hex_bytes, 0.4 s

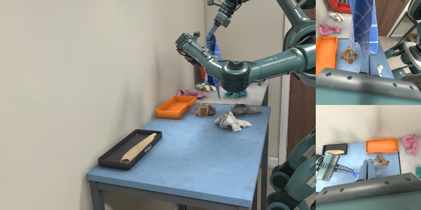R 231 104 1455, -58 81 9, 21 4 98, 2. L 214 222 1341, 55 58 60, 74 0 -67, 2. Base. Camera 499, -2 28 96, 100 7 0

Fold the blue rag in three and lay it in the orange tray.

7BA8B5822692657A87FFD8937DF770879663791FFF800800800
